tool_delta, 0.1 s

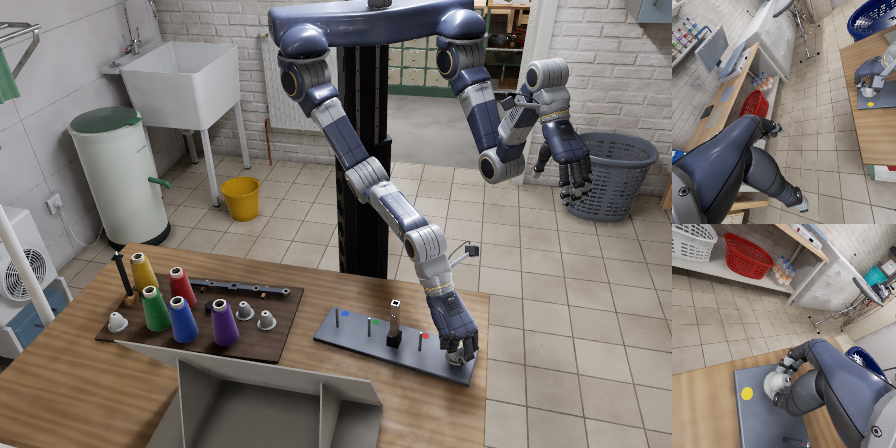R 221 837 737, 1 100 0, 44 -1 -90, 23, tips 15 27 124, 24 64 126, 6 65 125, -10 43 56, -22 42 51. L 448 592 973, 0 100 0, -26 0 97, 96, tips 15 12 123, 21 -106 124, 4 -106 125, -13 -107 122, -28 -104 102. Base. Camera 1756, -2 57 82, 100 4 0

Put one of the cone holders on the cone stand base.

R500499505500500500485t501511497i499493498m500495498r500500500l500500500 L500500500 B500500500
